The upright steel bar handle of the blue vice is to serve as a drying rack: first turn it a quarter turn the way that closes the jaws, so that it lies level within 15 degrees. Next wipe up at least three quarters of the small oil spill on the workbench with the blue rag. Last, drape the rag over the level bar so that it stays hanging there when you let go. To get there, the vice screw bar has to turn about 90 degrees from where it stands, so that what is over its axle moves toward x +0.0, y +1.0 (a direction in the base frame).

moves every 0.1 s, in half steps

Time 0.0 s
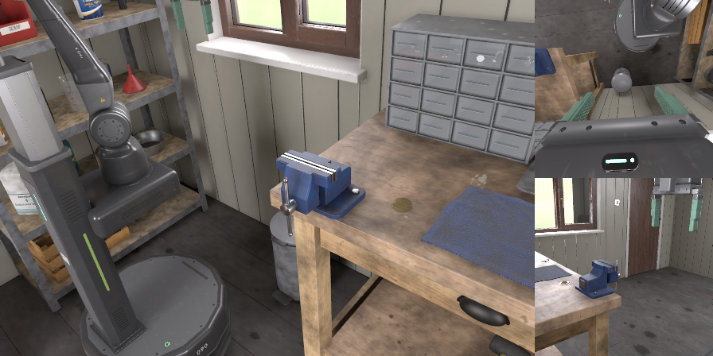C533 R441573549500600500426500567110e350524535

R500500500500500500496
R507506484500494500500
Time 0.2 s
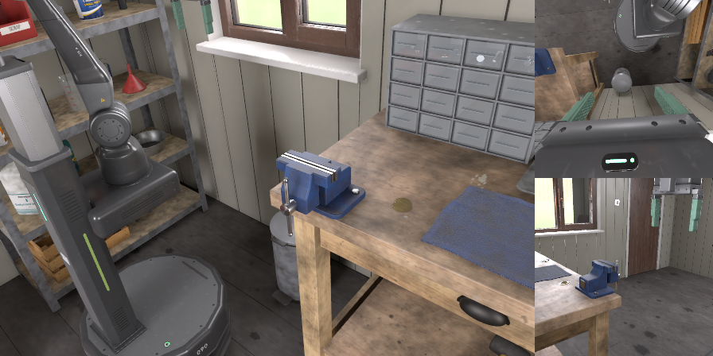C533 R441573549500600500425500567110e350524535

R519516459500484500490
R532524437500474500500
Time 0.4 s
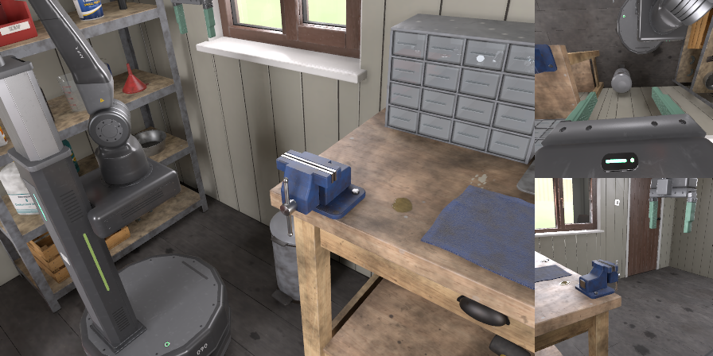C533 R444575543500600500421500561100e351523536

R541530420500468500493
R543532412500464500500
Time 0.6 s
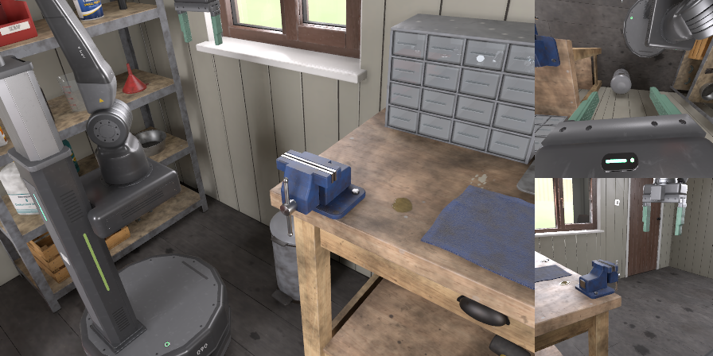C533 R448579534500600501413499550093e355523539

R542532408498464500494
R542532410498464499500
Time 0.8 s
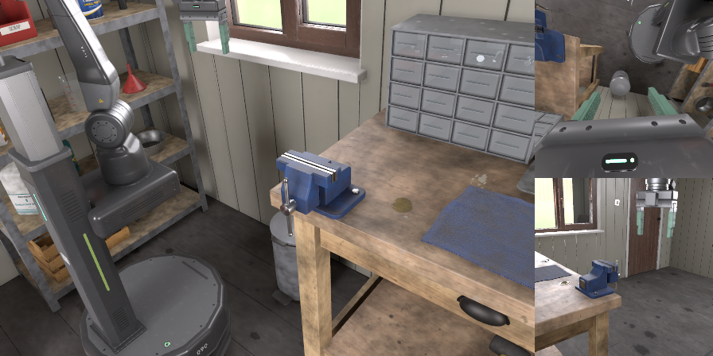C533 R453582524499600501407499538087e361522540

R544534409498464499494
R544534409498464499500
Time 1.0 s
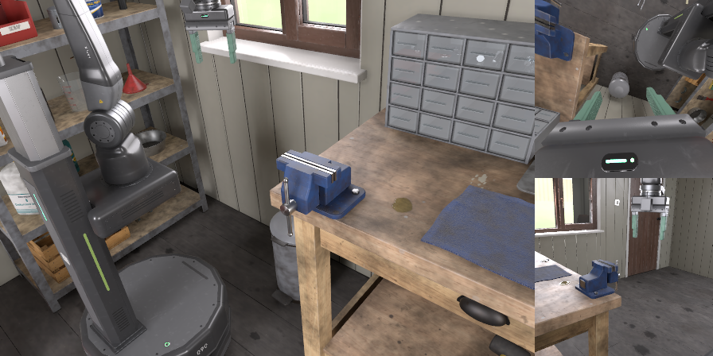C533 R458586514500600500403500524081e368522540

R542534410500464498494
R542532410500464500500
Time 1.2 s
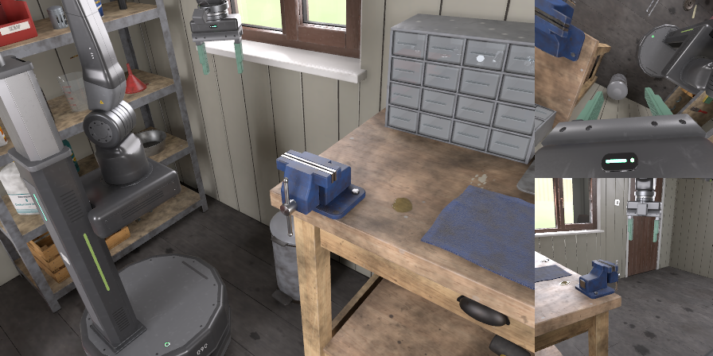C533 R463590504500600501401500511075e376523539

R542532410498464500493
R542534410498464499500
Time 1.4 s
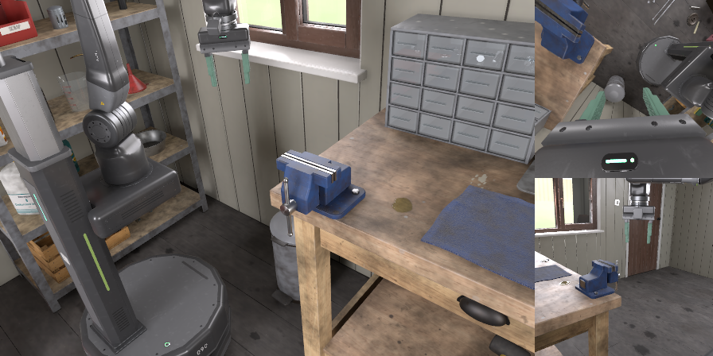C533 R468594493499600501400499497068e384524536

R543532412498464499494
R543532412498464499500
